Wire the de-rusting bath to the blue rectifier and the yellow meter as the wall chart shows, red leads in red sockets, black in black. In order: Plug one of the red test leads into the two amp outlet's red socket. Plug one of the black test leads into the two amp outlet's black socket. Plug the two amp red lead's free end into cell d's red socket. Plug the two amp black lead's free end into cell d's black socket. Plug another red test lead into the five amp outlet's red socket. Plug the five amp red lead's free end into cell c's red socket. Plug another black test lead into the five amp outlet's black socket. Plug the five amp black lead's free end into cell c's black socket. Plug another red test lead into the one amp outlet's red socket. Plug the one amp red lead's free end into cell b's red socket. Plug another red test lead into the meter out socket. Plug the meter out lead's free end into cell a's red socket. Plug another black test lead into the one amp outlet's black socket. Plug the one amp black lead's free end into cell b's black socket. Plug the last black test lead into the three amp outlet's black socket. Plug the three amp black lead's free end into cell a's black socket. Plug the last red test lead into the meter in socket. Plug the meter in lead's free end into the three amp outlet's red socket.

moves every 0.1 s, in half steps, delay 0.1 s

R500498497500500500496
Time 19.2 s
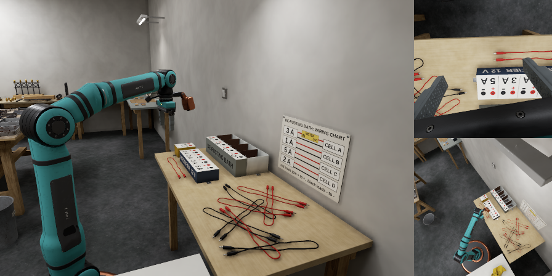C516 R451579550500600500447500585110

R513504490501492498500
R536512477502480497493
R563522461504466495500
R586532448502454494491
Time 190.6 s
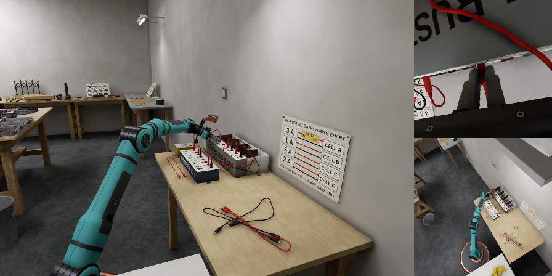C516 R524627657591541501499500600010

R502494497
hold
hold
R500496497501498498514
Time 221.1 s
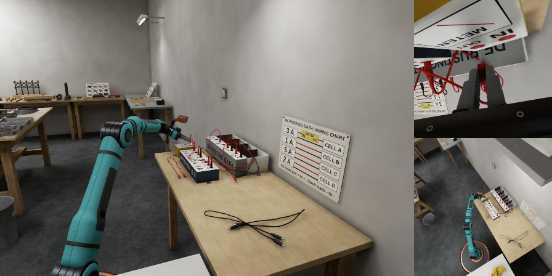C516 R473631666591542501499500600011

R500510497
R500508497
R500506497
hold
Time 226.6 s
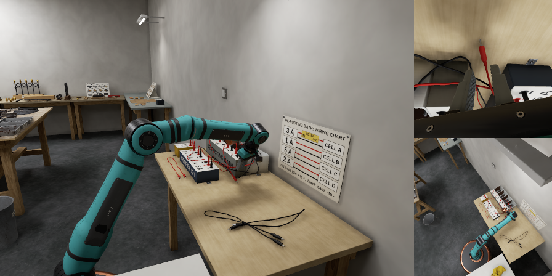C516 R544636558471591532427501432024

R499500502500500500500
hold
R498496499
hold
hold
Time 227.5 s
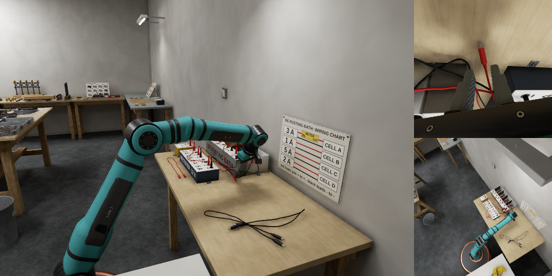C516 R544638558471590531427500432024

R491518508
R483540515
R480556520
R480554520
R482548517
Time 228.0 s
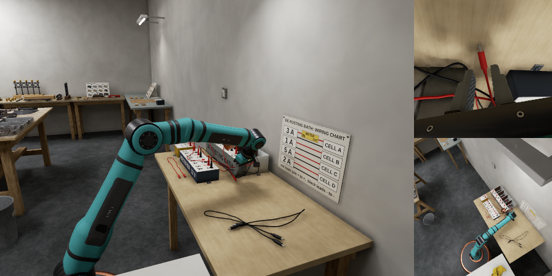C516 R542644561471590531427500432024

R485538513
R492522507
R496506502
hold
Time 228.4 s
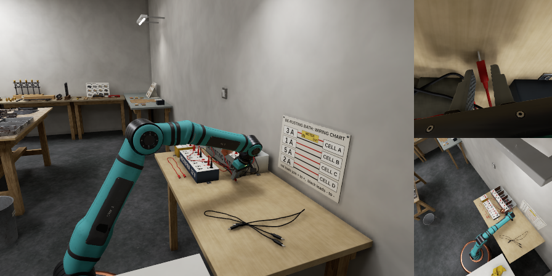C516 R539653564471590531427500432024

R498496499500500500476
hold
hold
hold
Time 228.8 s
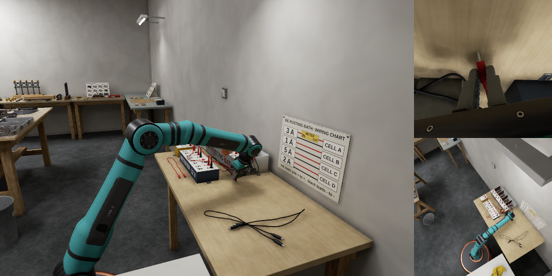C516 R539653564471590531427500432011

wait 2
R497470500
R496440502
R492402507497502500500
R490380513496506499500
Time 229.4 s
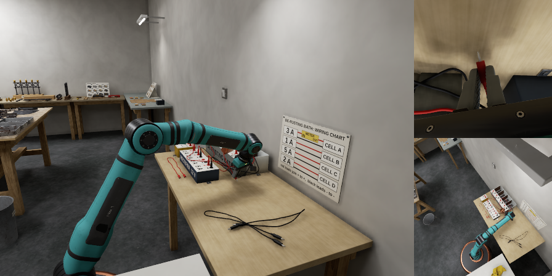C516 R539648564471590531427500432010

R484362528491512495500
R477358540486518492500
R467362558483526487500
R462372572481532482500
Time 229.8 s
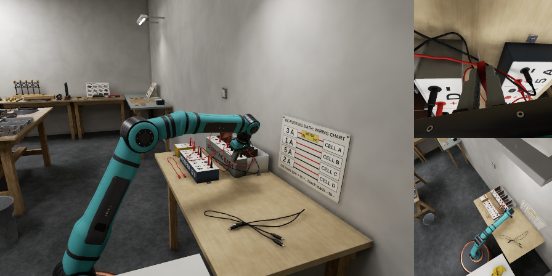C516 R536624568475593528422498437010

R454384586482540478500
R449396595484546475500
R443410605489552471500
R441420611495556468500
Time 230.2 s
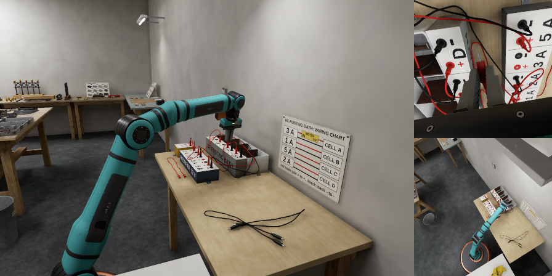C516 R529602584493598520409502459010

R439426617501558466500
R440428620508558463500
R438430622515558464500
R438430622523558464500
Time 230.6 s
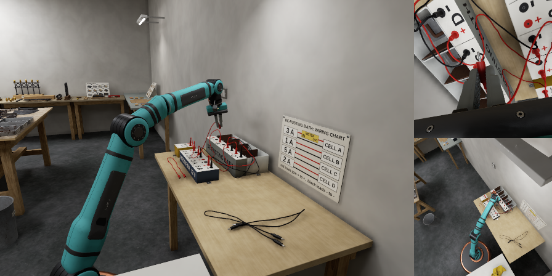C516 R516586609525596515403525499010

R440434623531558466500
R443438625537558465500
R449452630544558466500
R457468634549558467500
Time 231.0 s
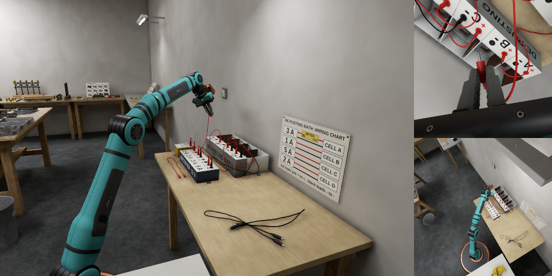C516 R506576629548586518415540536010

R473492633553556468500
R485516630555556469500
R506550623555552472500
R520576617554548473500
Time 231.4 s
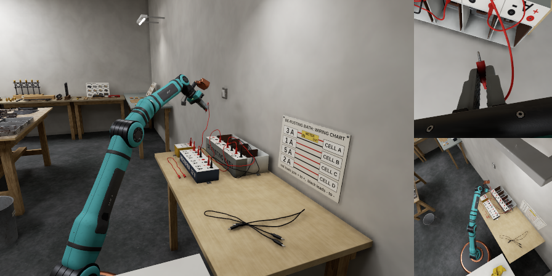C516 R500574658574565520449533579010

R533596604550540475500
R539604593546534477500
R541608575536524483500
R539608558528516486500
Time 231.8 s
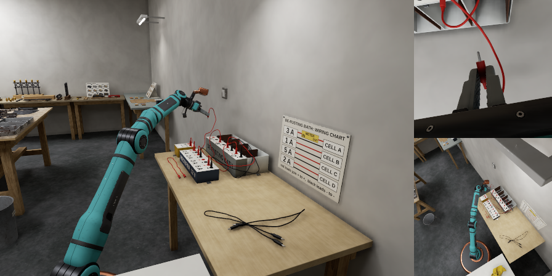C516 R505589676586548518473514595010

R536604535517510491500
R531596522512506494500
R525578510
R518556503503500500500
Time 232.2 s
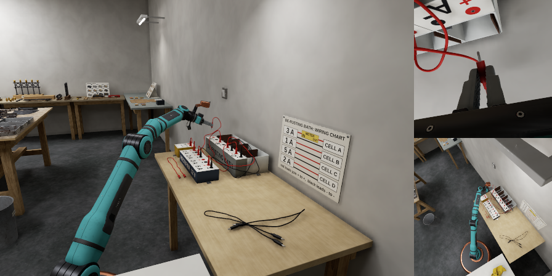C516 R512610685590539517481502598010

R508530499
hold
R501500496
hold
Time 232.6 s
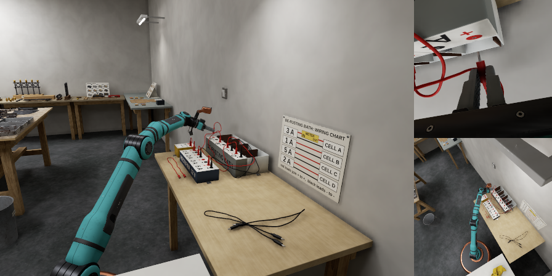C516 R514618686591539517481500598010

hold
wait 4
R501496496
hold
hold
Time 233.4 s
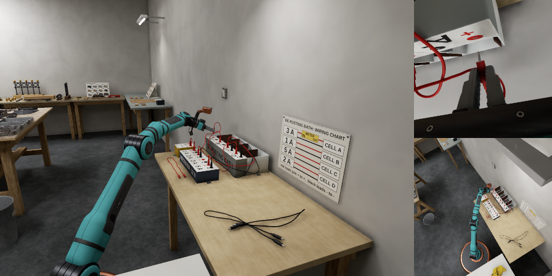C516 R514618686590539517481500598010

hold
R500504497
R501510498
R501514498
R500514497
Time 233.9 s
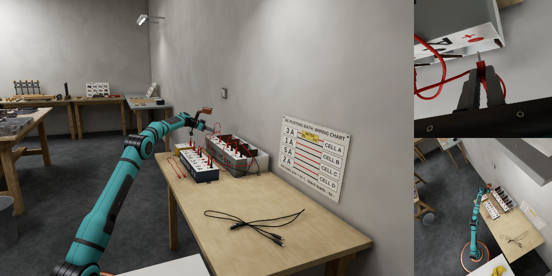C516 R514619685590539517481500598010

R498512496
R498510496
R497506498
R497504498
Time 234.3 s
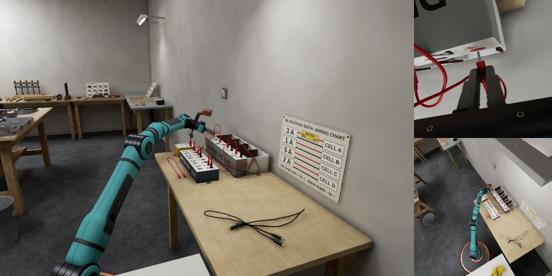C516 R514622686590539517481500598010

hold
R498500496
R498498496502500501500
hold
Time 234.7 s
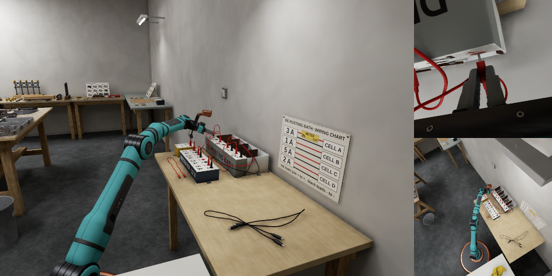C516 R514623686591539517481500598010

hold
R498486496
R498474496
R498464496
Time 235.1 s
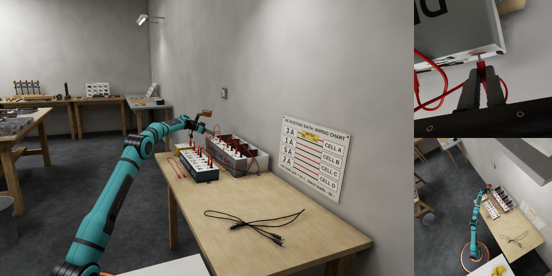C516 R514623686590539517481500598010

R500464497
R500476497
hold
hold
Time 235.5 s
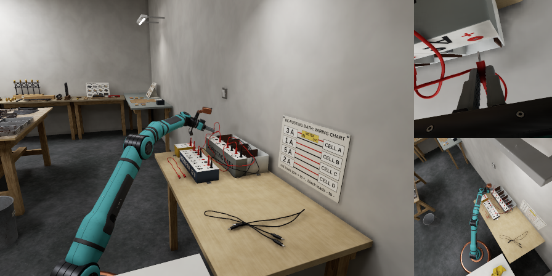C516 R514618685590539517481500598010

hold
R498504499
R498512499
R498516499
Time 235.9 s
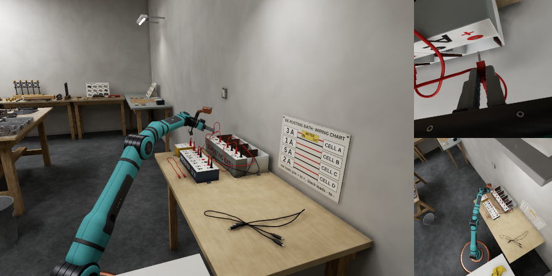C516 R514619686590539517481500598010

R500516497
R500512497
R500510497
R500508497
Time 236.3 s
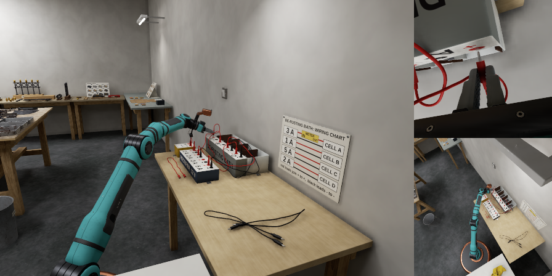C516 R514622686590539517481500598010

R500506497
hold
R500500497500500500500
hold
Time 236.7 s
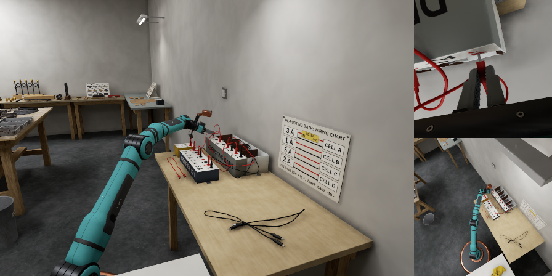C516 R514623686590539517481500598010

hold
R497504498
R497510498
R497518498500500500500
R500524497
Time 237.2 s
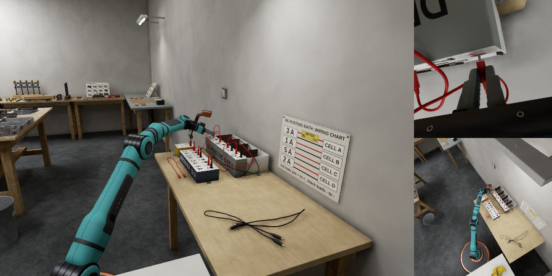C516 R514624686591538517481500598010

R500524497
R500520497
hold
hold
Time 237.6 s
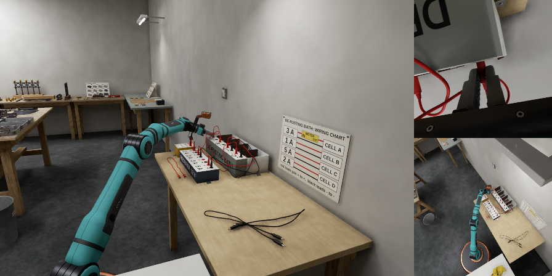C516 R514626685591537518481500598010

R501506498
R501498498
R501494498
hold
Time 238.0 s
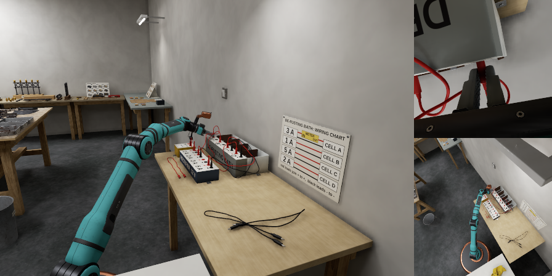C516 R514626685591538517482500598010

R500492497
hold
hold
R500494497501500498514
R495494496
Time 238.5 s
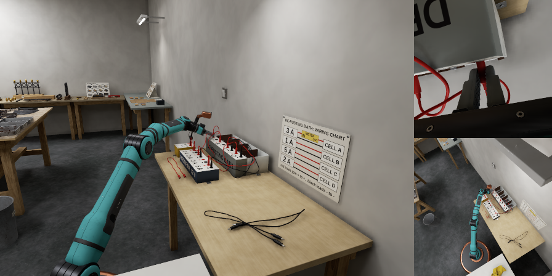C516 R514626685591539517482500598018

R475490493
R453480489
R441444487502500501500
R445410486503500502500
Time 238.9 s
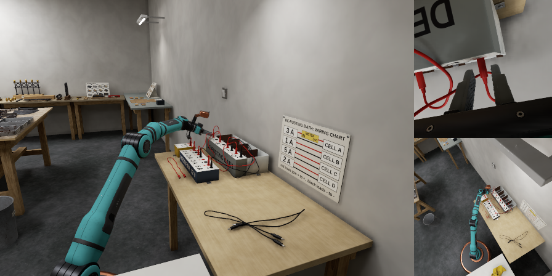C516 R507622684591538517482500598024

R462378481504500505500
R477368467500502510500
R497392429491504515500
R511432387480504520500
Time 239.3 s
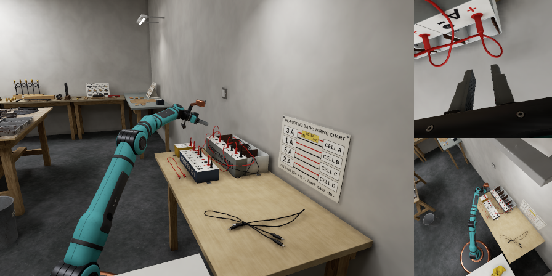C516 R502602680589542516482499598024

R522472355470504522500
R529502342466506524500
R530522344468506525500
R531528342469508527500
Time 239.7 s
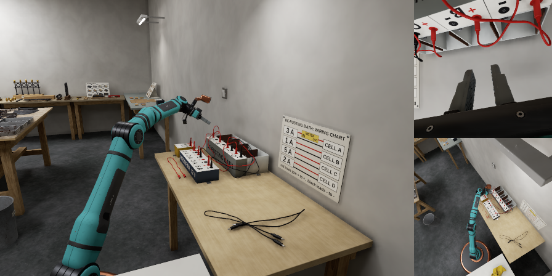C516 R506598654582557505484515598024

R529526342469506527500
R529524342471506528500
R529524342474506528500
R529522342475508529500
